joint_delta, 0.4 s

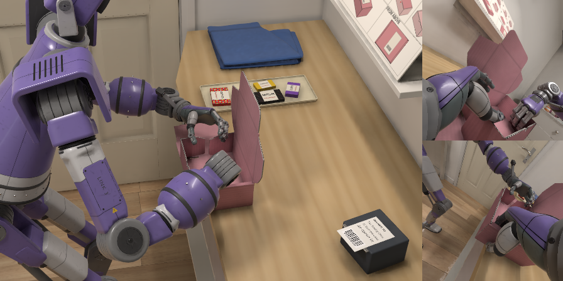R joints 40 35 -28 109 69 -81 -56, 384 -110 780, 0 0 -100, -2 100 0, 24, tips 16 32 123, 21 69 125, 4 71 125, -12 69 122. L joints 19 27 -10 92 126 -49 -34, 420 90 839, -5 -98 -18, -95 10 -29, 60, tips 15 -9 125, 22 -85 125, 4 -84 126, -13 -85 122. Torso joints 425. Base. Camera 143 -1427 2023, 15 78 -61, 98 -18 0

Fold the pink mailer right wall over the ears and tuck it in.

R502509508508511493503483t500509498i499490499m500495499r500496500 L500492499483503493493507t492507499i500499500m500500500r497501499 B500500500
